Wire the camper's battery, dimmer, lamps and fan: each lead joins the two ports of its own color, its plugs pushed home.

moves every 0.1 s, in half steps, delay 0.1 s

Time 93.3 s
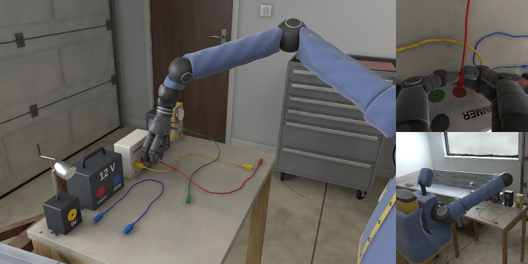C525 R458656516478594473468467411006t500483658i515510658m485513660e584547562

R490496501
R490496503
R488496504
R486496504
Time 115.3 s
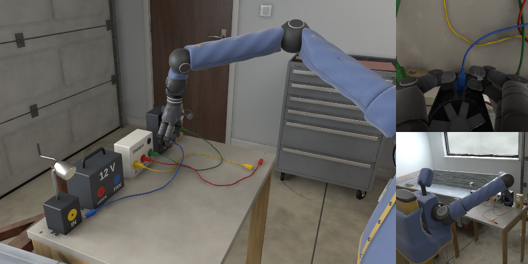C525 R470656556489599505462500407025t500475659i515523660m485523660e587548565

R523460478e520478501
R527446447505496509500e533472505
R522446418513492518500e544472512
R506462402521490535500e547484517
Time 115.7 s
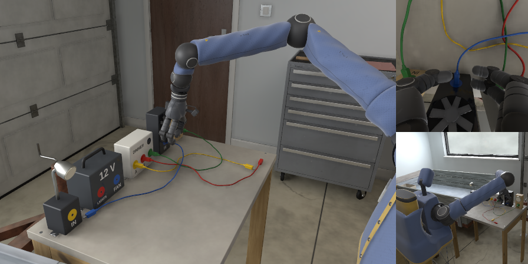C525 R474649549484599507464501407038t500469659i515529660m485529660e592543566

R487478401528488552500e548498523
R475490403529484560500e536514523
R469492401525482559500e513520516
R462496392517480544500e477518497
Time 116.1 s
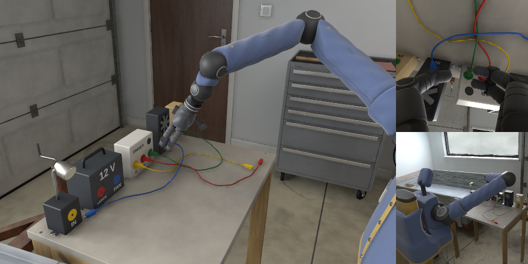C525 R470644529449583522471508405039t500468659i515530660m485530660e601540569

R455496385509478523500e450508479
R448500382504478501500e427498460
R445502389497478482500e415496448
R449504402492482461500e406502439
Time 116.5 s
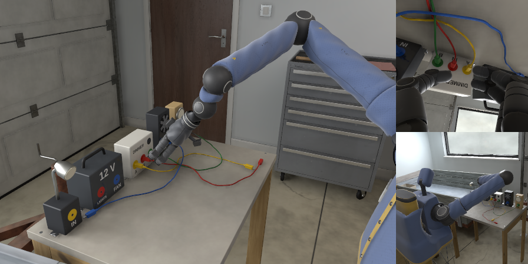C525 R461643506437576518484511402039t500468659i515530660m485530660e591540564

R456504420488484445500e398500424
R462506433487488439500
R467510442489490441500
R469516444490492447500
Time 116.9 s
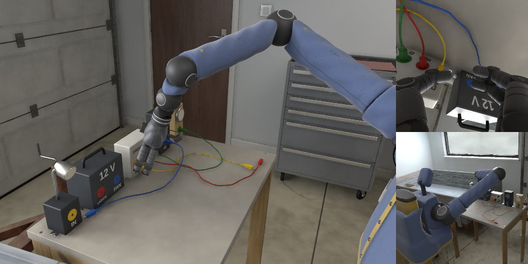C525 R452646490469595506498506400039t500468659i515530660m485530660e570539547

R470528446493492455500
R475542453495494464500e410524398
R485546468497496480500e441518430
R494536485e471516470
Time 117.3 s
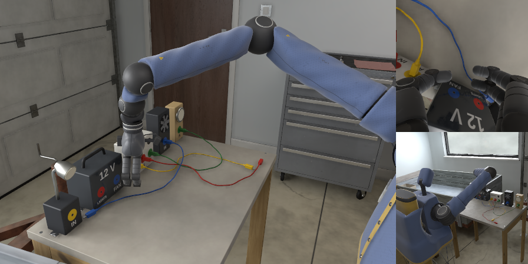C525 R447654479499600500505500400039t500468659i515530660m485530660e549542526

R499518496502500500500
hold
hold
R502498498
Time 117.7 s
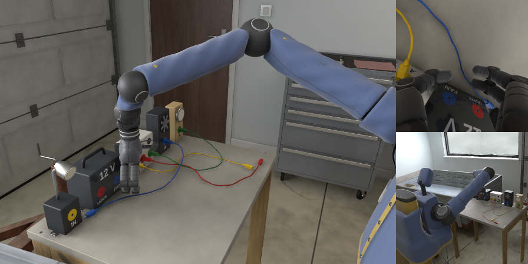C525 R447658478500600501505501400039t500468659i515530660m485530660e546543522

R502504498t500507500i500495500m500495500
R502520500500496500500
R502536500500494500500i500495500
R502540498i500495500m500495500
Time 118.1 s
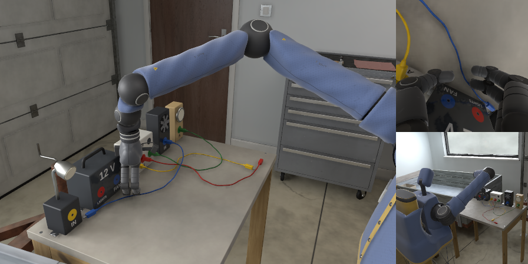C525 R447661479500600501507501400030t500474659i515526660m485526660e545544522

R501534496500498500500t500501500
R502524498t500500498i500498499m500498499
R500516498t500499499i500499500m500499500
Rt500501498i500498499m500498499
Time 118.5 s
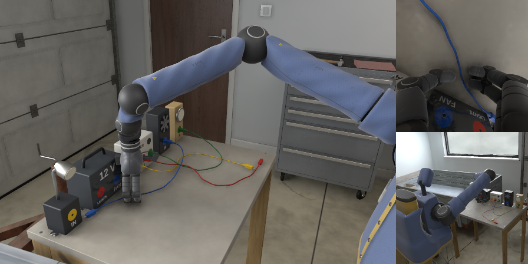C525 R447668479500600500508500400025t500476658i515522660m485523659e544549523

Rt500506497i500494498m500494498
Rt500510496i500492497m500492497
Rt500500502i500502501m500501501
Rt500501503i500498502m500498502
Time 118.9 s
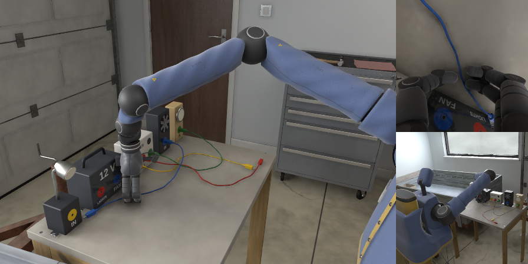C525 R447669479500600500508500400013t500482655i515517657m485517657e544549523

Rt500500504i500498503m500498503
Rt500503501i500497501
Rt500505500i500495500m500496500
Rt500505500i500495500m500495500
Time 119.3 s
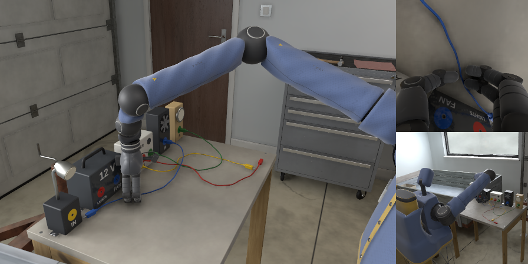C525 R447668478500600500508500400011t500482659i515516660m485515660e544549523

Rm500495500
Rt500504500i500495500m500495500
Rt500504500i500495500m500495500
Rt500504500i500495500m500495500
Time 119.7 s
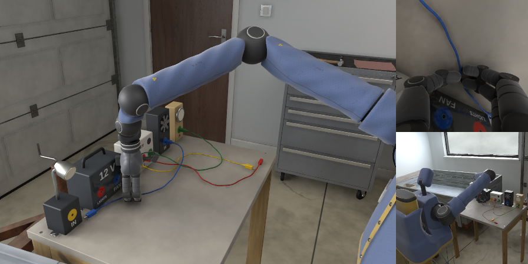C525 R447668478500600500508500400002t500486659i515511660m485511660e544549523

Rt500504500i500495500m500495500
Rt500504500i500495500m500495500
R502500498t500505500m500495500
Rt500502499i500498499m500499499
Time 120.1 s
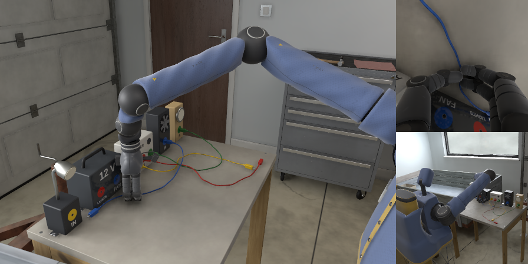C525 R447668479500600500508500400000t500490659i515506660m485507660e544549523

Rt500510493i500492495m500492495
Rt500517487i500485490m500486490
Rt500521484i500482488m500482488
Rt500520485i500483489m500483489
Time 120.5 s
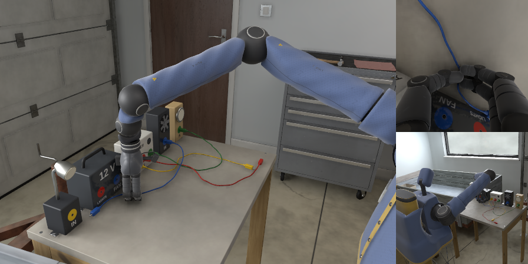C525 R447668479500600500508500400000t500491659i515505660m485505660e544549523

hold
hold
R523496489
R544494481
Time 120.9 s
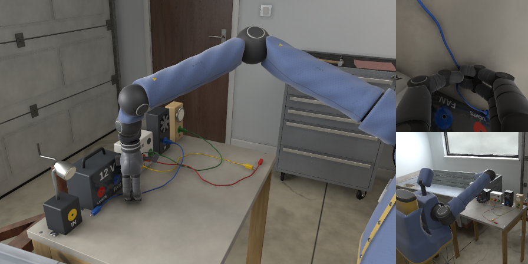C525 R447668478500600500508500400000t500492659i515505660m485504660e544549523

R559492477e525488529
R563492476t500520485e524488527
R565494474e525492529
R565498474e523498529
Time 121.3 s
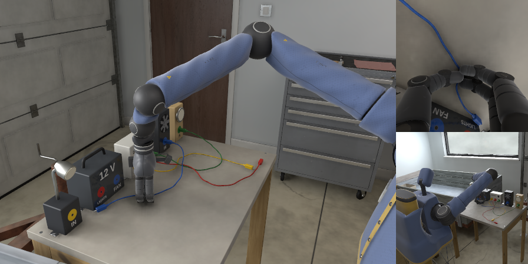C525 R460667474499600501508501400000t500492659i515505660m485504660e549546529

R565496476e523498529
R567498476e522498527
R565498476e522500527
R563498476e520500523
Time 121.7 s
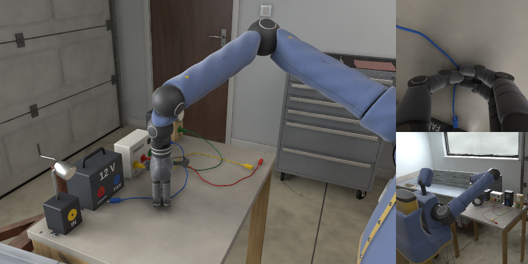C525 R471667470499600501508501400000t500492659i515505660m485504660e554545535

R552500482e517500520
R538500486
R521500491
hold
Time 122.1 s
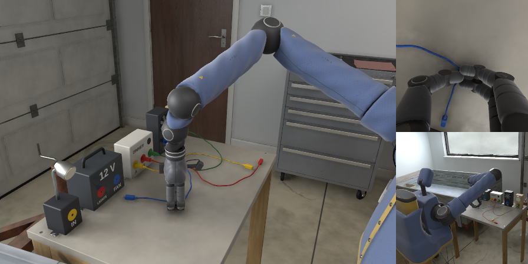C525 R483667467499600501508501400000t500492659i515505660m485505660e558544538

hold
hold
R502496498t500517486i500486490m500486490
R502494498t500505493i500498495m500498495
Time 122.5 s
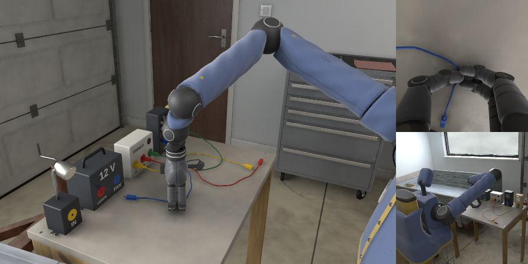C525 R483667467500600500508500400000t500492659i515505660m485505660e558544538

Rt500490499i500512499m500512499
Rt500485500i500517500m500517500
R500498498t500482502i500519502m500519502
Rt500490502i500514502m500514502
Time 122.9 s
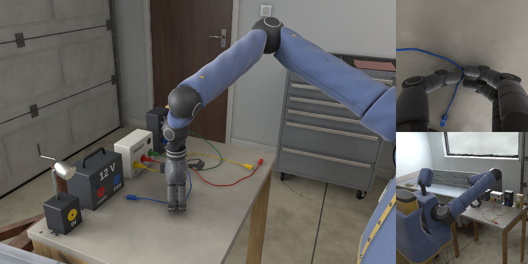C525 R483667467500600500508500400012t500482658i515516659m485516659e558544538

Rt500497501i500504501m500505501
Rm500500501
Rt500501500i500498500m500498500
Rm500498500
R496492499t500494500i500506500m500505500
